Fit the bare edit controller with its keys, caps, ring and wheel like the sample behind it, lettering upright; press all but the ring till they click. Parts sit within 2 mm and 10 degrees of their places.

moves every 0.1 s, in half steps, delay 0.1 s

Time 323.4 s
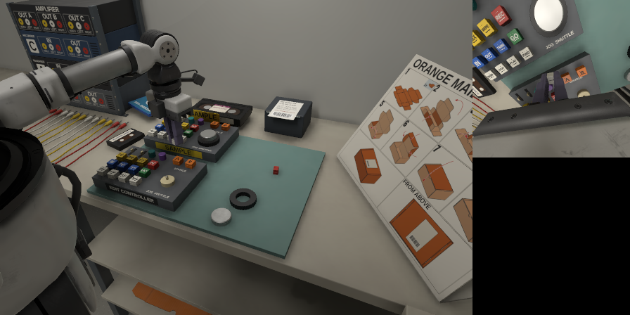C535 R455602417500600500580500441011e396551348

R397508510500468500500
R425512508500476500500
R450514504500484500500
R474510502
R490508501
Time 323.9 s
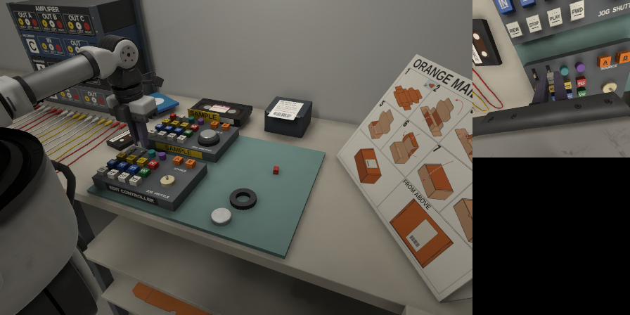C535 R437604418500600500590500457011e389552341

hold
hold
hold
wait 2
R500508500
R500516500
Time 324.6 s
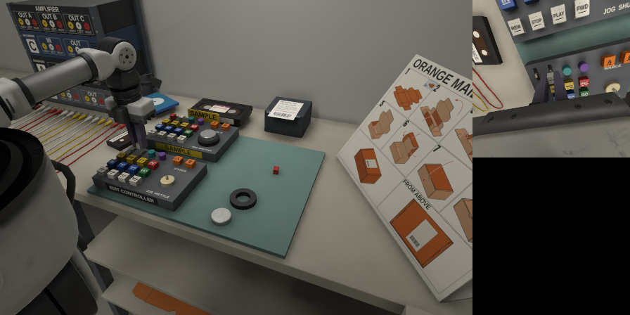C535 R437605419500600500590500457011e389552341

R500522500
R500520500
R500520500
R500520500
R500526500
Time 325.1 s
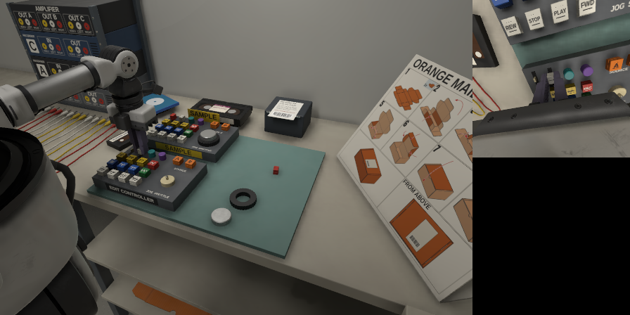C535 R437610419500600500590500457011e389555341

R500530500
R500532500
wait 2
R500516500
R500504500498498500510
R500502500498498500506
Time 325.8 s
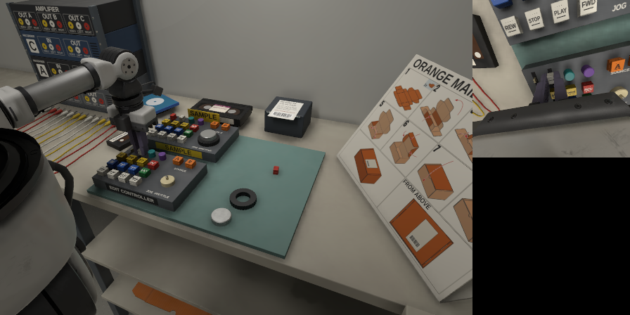C535 R437610419500600500590500457011e390555341

hold
R500500500
hold
hold
R500496500
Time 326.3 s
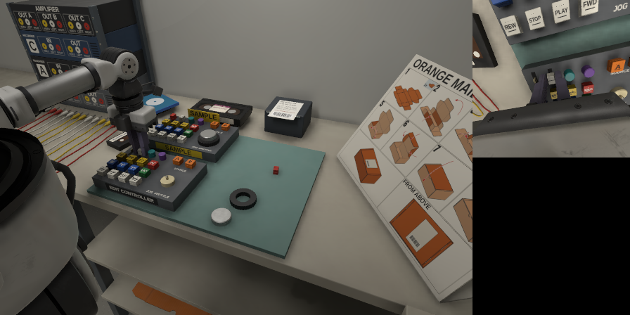C535 R437610419500600500590500457017e390555341

R500478500
R508460499500500500503e500486506
R539452493e513482515
R577458486500498502500e522484528
R610470481500494502500
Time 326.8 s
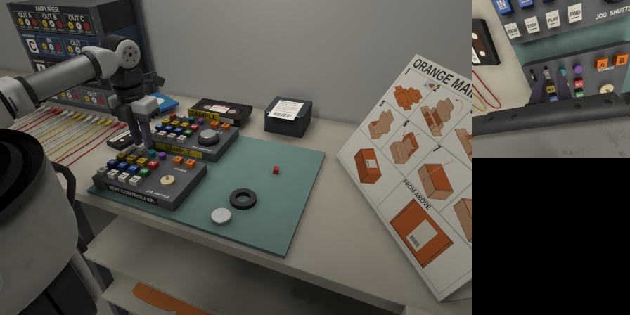C535 R445602417500600500591500458020e392551344

R624482478500492500500
R630492477500492500500
R632496479500492500500
R632500477500492500500
R630506477500492498500
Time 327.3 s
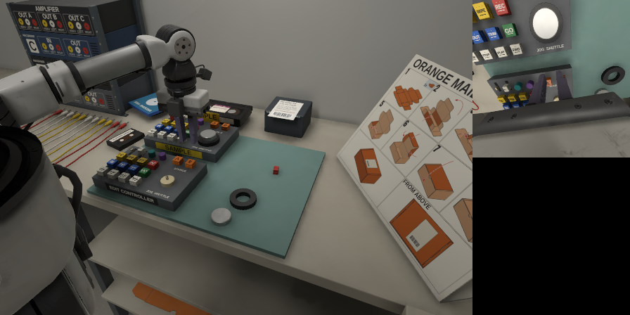C535 R477599412499600500593501464020e406549355

R630510477500492498500
R630514479500492498500
R630522479500492500500e591514542
R626528478500492500500
R612536479500494500500
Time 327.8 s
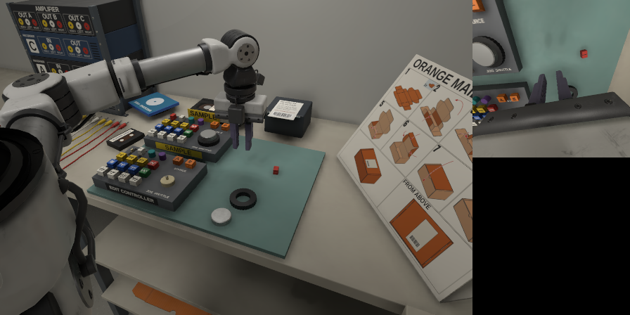C535 R509604406500600500596500471020e428551366

R592540484500494498500
R561542489
R533536495500498500500
R512524499
R504512500
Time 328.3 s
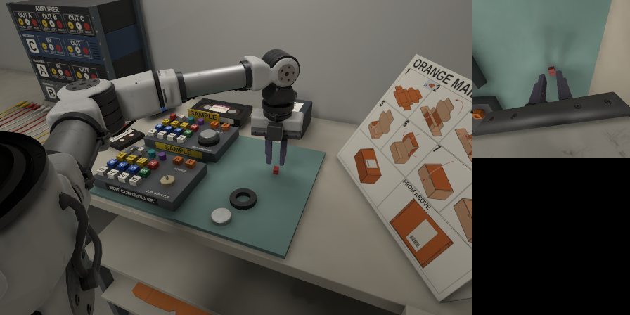C535 R524612403500600500596500474020e439555369

hold
hold
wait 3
R500512500
R500522498
R500526498
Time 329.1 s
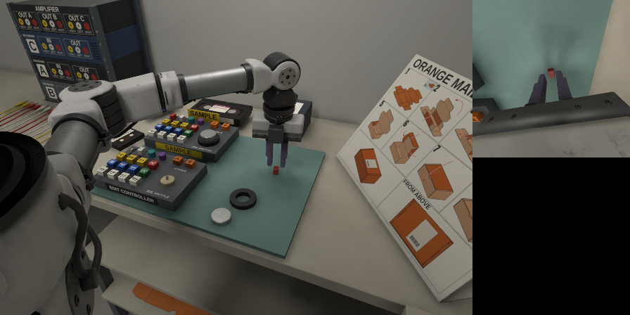C535 R523614403500600500596500474020e439556369

R500522500
R500516502
R500510500500500500479
hold
hold
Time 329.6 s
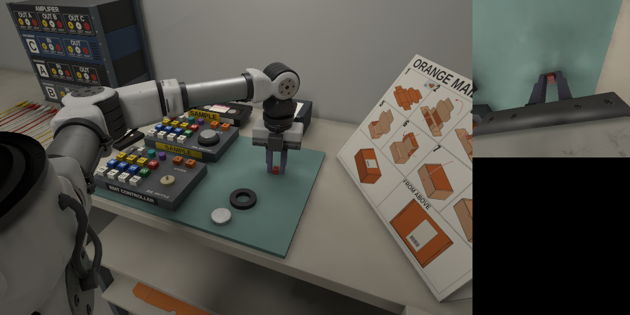C535 R524618403500600500596500474018e439558369

hold
hold
hold
R492482501
R478462504
R449448512
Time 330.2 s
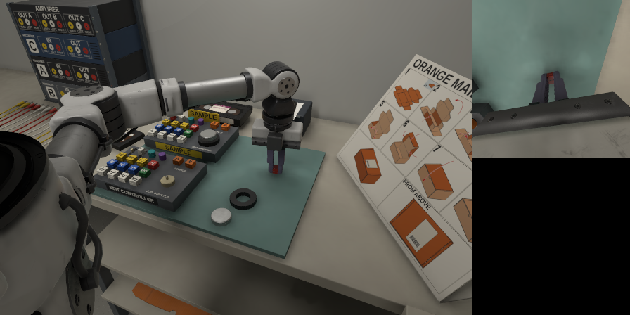C535 R522615404500600500596500474011e438556369

R420448517500502500500
R390456523500506500500e416482475
R376464524500508500500e406492466
R367472525500508500500
R365478525500508500500
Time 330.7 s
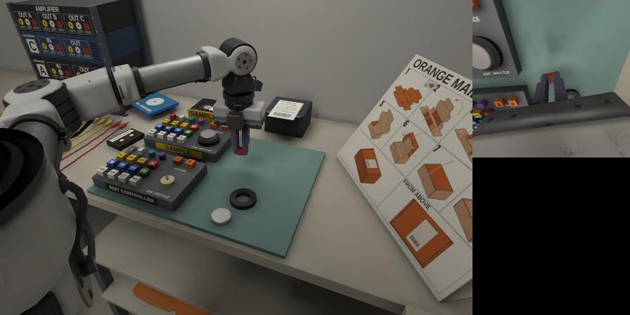C535 R495605409500600500595500469011e417552362

R363484527500508500500
R363488527500508500500
R363492527500508502500
R365494527500508502500
R365500527500508502500
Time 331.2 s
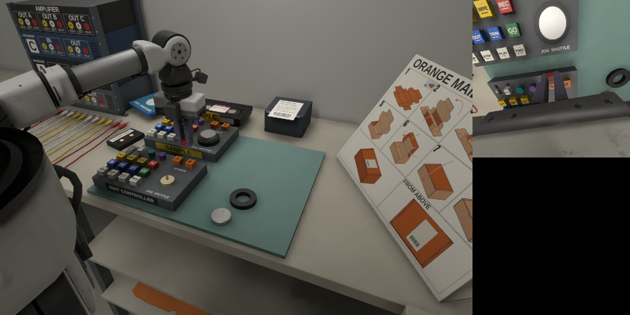C535 R461602416500600500593500462011e398550350

R365504527500506500500
R378506524500506500500
R398508520500506500500
R427510514e485510485
R451512510
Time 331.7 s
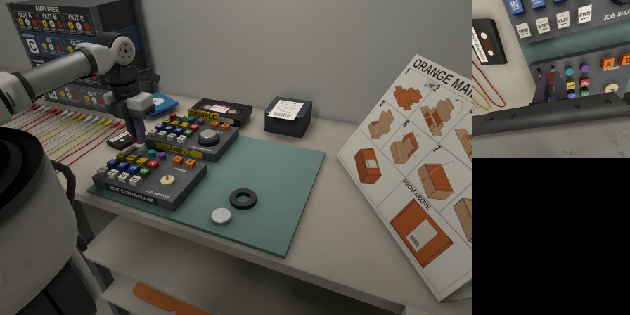C535 R433603421500600500591500458011e390551341

R475510506500502500500
R490508503
hold
hold
R500500500
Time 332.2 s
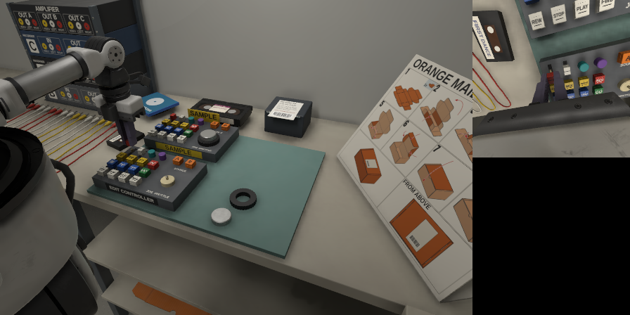C535 R430605422500600500590500457011e389552341

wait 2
R500510500
R500518500
R500522500
R500518500
R500518500
R500520500
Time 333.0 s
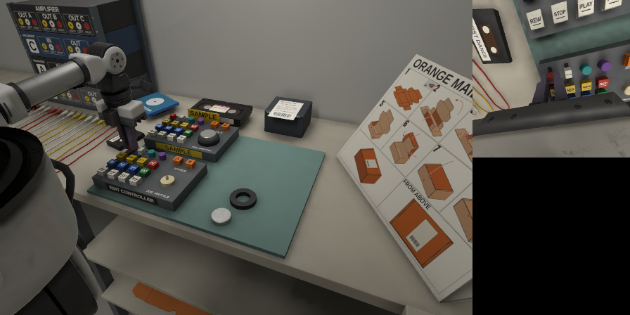C535 R430609422500600500590500457011e389554341

R500526500
R500530500
R500532500
hold
hold
R500516500
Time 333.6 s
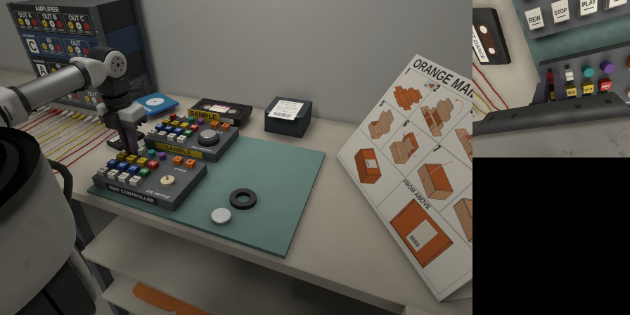C535 R430610422500600501590500457011e389555341

R500504500498500502510
R500502500498500502506
hold
R500500500
R500496500
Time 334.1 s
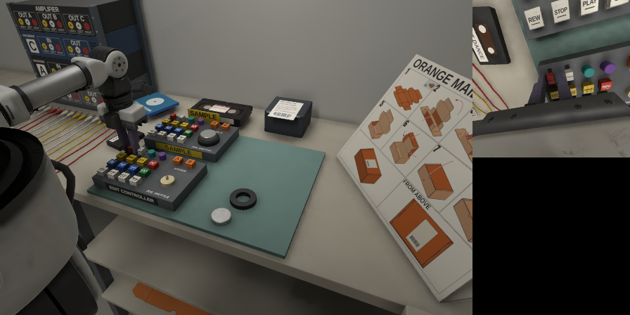C535 R430610422500600500590500457021e389554341

R500478500
R506460497500500500540
R534450479500500500540
R568456459500500500540
R593470445500500500540
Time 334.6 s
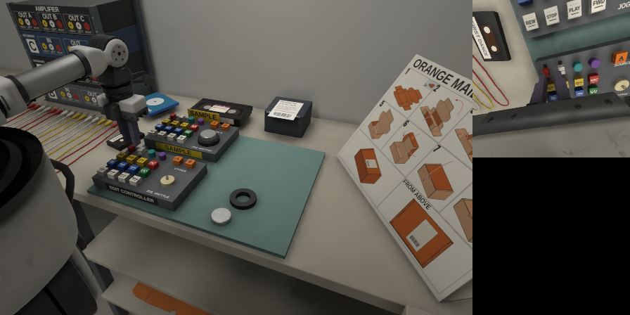C535 R436602418500600500590500457017e389550341

R603482438500500500540
R610492435500500498540e515506517
R612496435500500498527
R610502435
R608506435
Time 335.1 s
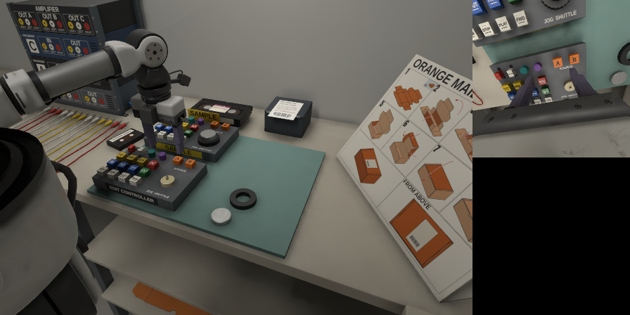C535 R463599402500600501590500457070e393550345

R610510435
R610514437
R608520437
R603526438e559518543
R595536444
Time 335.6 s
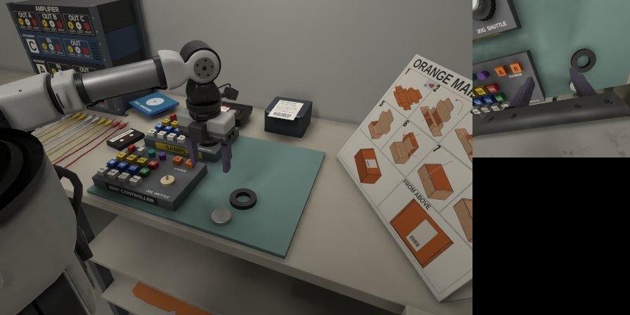C535 R490603386500600500590500457070e405551355

R580542452
R553540468
R530536482
R510524495
R504514498
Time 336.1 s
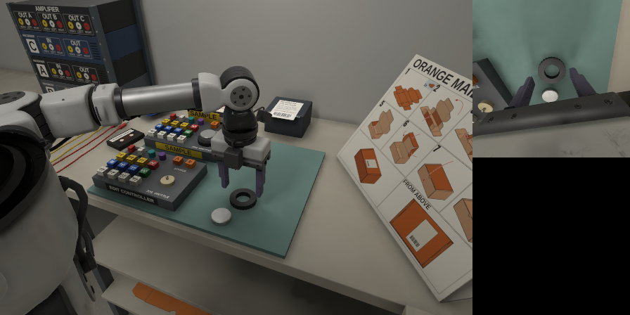C535 R502612379500600500590500457070e413556360

hold
hold
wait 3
R498510502
R498522502500502500500
R500526500
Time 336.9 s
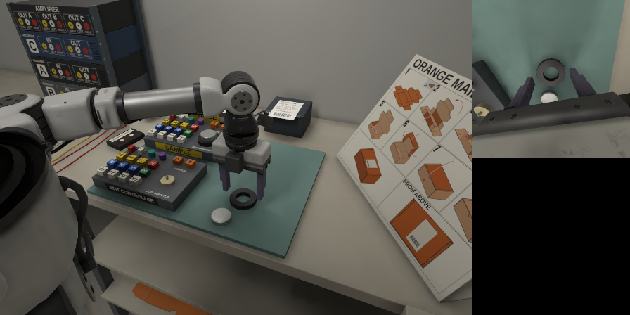C535 R502615379500600500590500457070e413557360

R500522500
R500516500
R500510500500500500460
R500504500500500500460
R502500500500500500460
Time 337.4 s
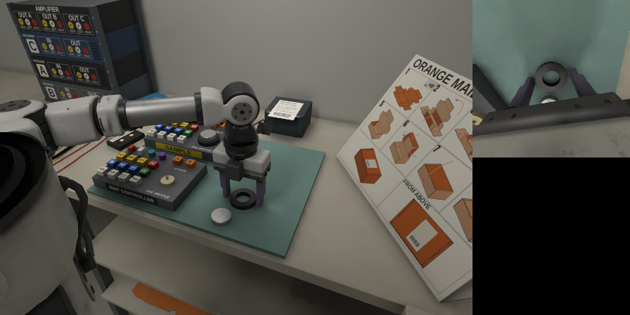C535 R502618379500600500590500456070e413559359

hold
hold
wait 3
R500502500500500500460
R500502500500500500490
R500502500500500500490
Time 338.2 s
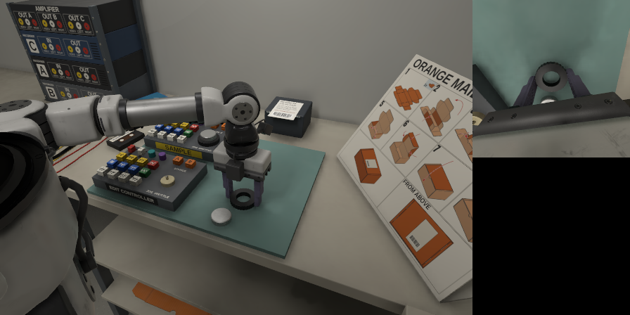C535 R502618379500600500590500456058e413559360

R500502500500500500490
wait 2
R494480500
R486458503
R463438507
R439434513
R416440517e437476459
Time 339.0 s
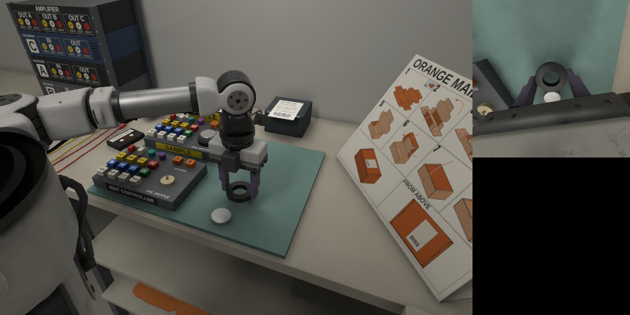C535 R498610380500600500590500456058e407553356

R404456518e432484450
R398472520e430492444
R396484521e433494440
R398494522e441504441
R404504520
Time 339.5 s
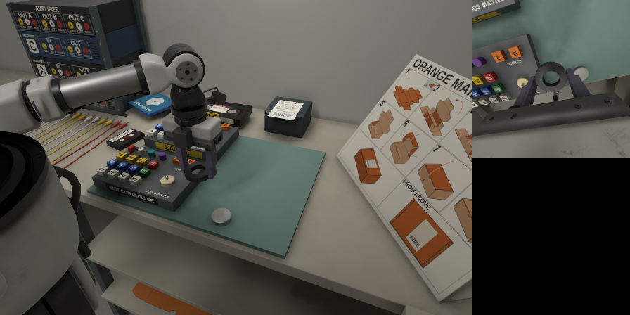C535 R473601385501600500590499456058e390551342

R429512514
R453514510
R478512504
R490508501
R498506500
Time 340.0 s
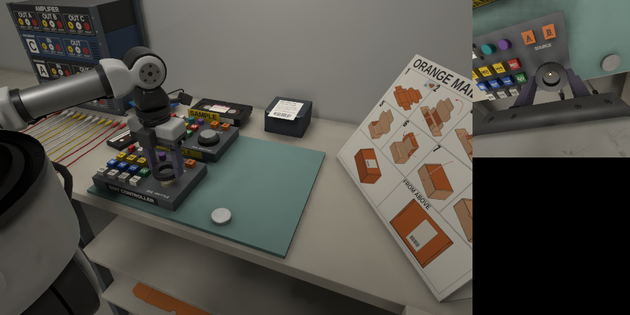C535 R460603387501600500590500456058e385553335

hold
hold
hold
hold
R500510500
R502518500
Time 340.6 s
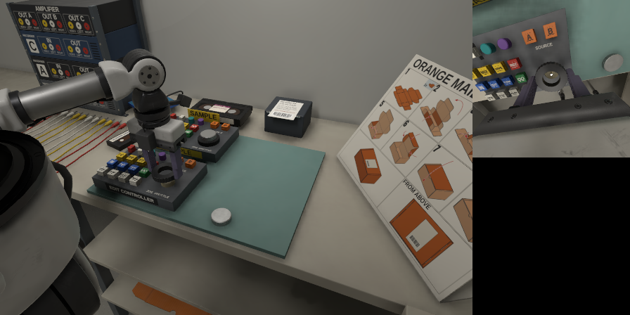C535 R459604388500600500590500456058e385553335

R502522500
R500518500
R500516500
R500514500
R500512500
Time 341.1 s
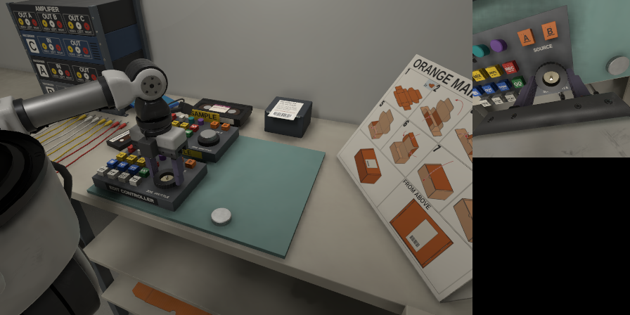C535 R460609388500600500590500456058e385556335

R500510500
hold
hold
R500502500500500500510
R500502500500500500506
R500500500
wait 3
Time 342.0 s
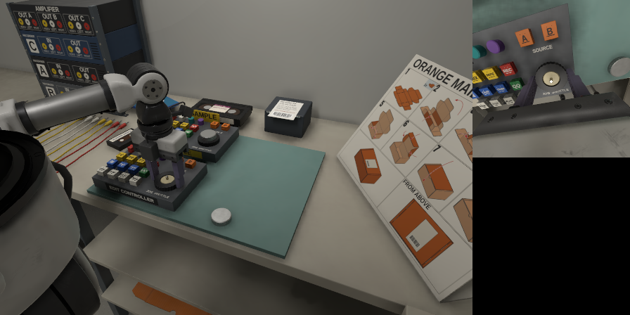C535 R460610388500600500590500456058e385556335

hold
hold
R500496500
R500478500
R504458498
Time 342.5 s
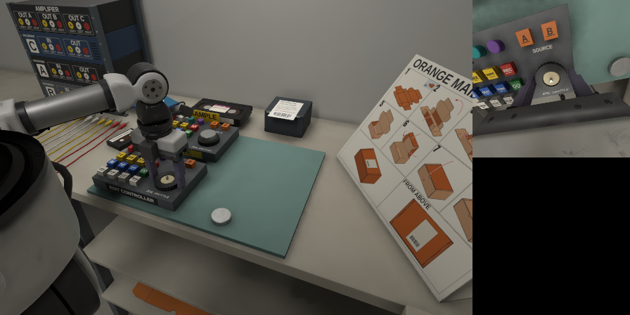C535 R460609388500600500590500456064e385555335

R521444486
R545444468500500500490
R568464449
R583488441
R590512435e540508547
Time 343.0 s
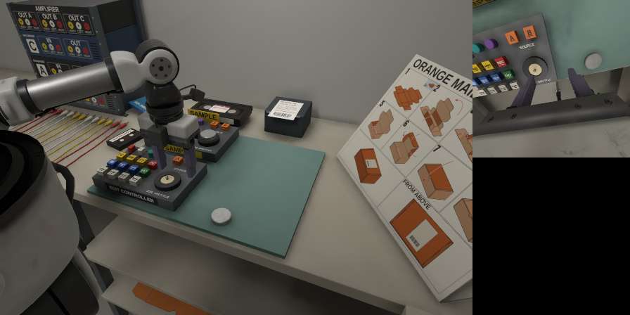C535 R472599379500600500590500456055e389549341

R589526437
R579544444
R564556455
R541554471
R521542484
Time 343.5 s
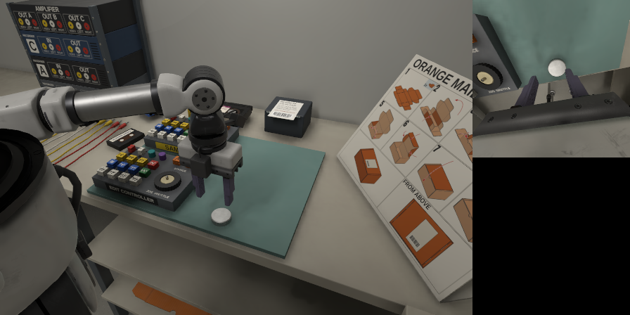C535 R489609366500600500590500456054e400554351

R506526495
R502514500
hold
hold
R500500500500502500500
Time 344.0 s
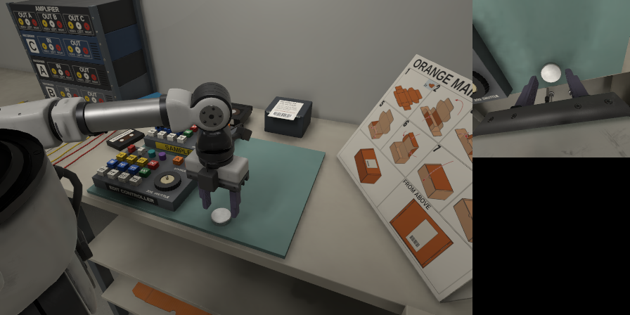C535 R490613365500600500590500456054e400556351

hold
hold
R498510500
R498520500
R500524500
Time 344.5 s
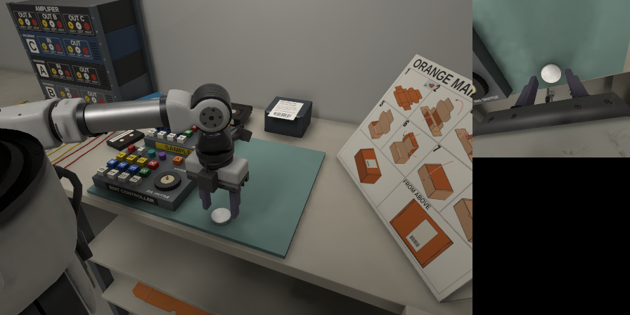C535 R490615365500600500590500456054e400557351

R500522500
R500516500
R500510500500500500460
R500504500500500500460
R502502500500500500460
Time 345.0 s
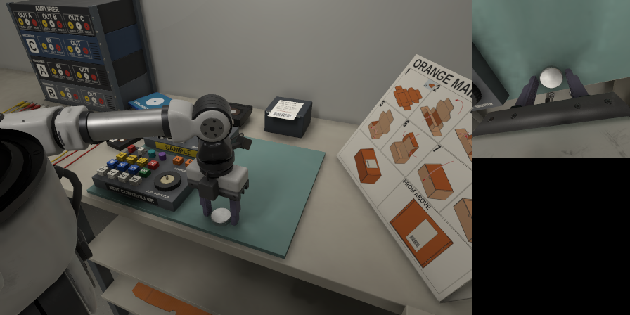C535 R490618365500600500590500456054e400558351

hold
R500500498500500500460
R500500498500500500490
R500500500500500500490
R500500500500500500490
hold
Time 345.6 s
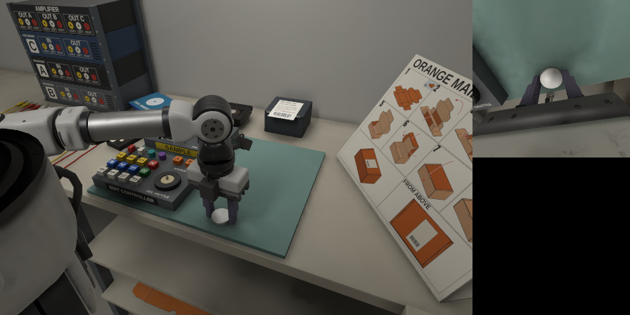C535 R490618365500600500590500456042e400559351

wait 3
R498480502
R492458505
R477436516e485472489
R462430527e476472480
R444434542
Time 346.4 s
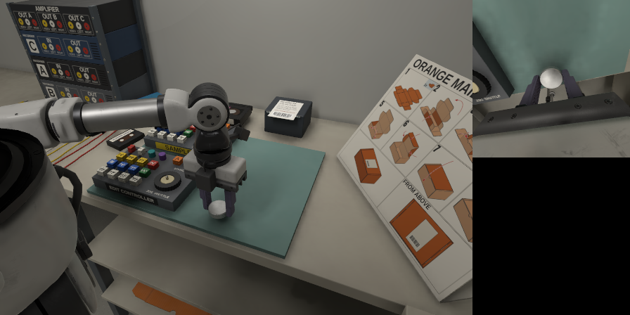C535 R487609367500600500590500455042e397554349

R432448549
R423464554
R421478556
R423490556
R427502552
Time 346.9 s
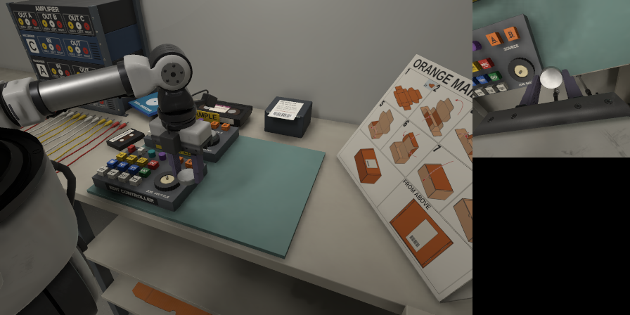C535 R470599380501600500590499456042e388550339

R445510540
R464514525
R483512513
R494508505
R500504500
